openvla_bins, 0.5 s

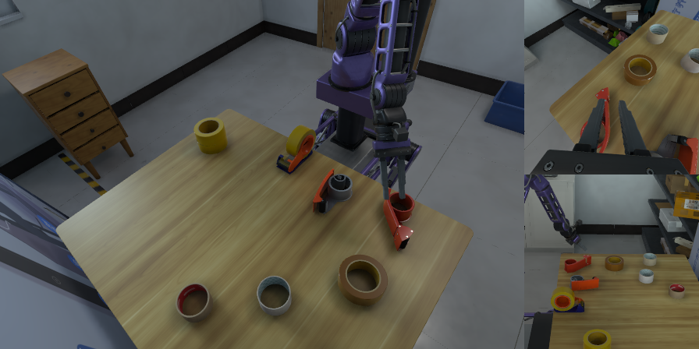R 332 49 760, 12 98 14, -97 9 23, 26. Camera 780, -11 -66 -74

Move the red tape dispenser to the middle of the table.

147 148 153 83 101 131 82
